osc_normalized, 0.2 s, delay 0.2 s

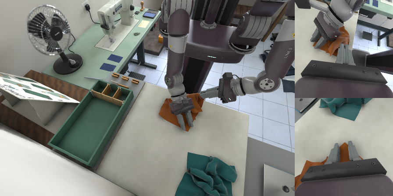R 516 58 20, 52 53 -67, 71 -71 0, 29. L 389 84 114, 6 -73 -68, -100 -9 0, 2. Base. Camera 814 15 657, -49 -25 -84, -39 92 -4

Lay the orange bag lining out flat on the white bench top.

[0.004, 0.003, 0.006, 0.015, 0.006, 0.005, 0.70, 0.002, 0.001, -0.001, 0.000, 0.000, 0.000, 0.89, 0.000, 0.000, 0.000]
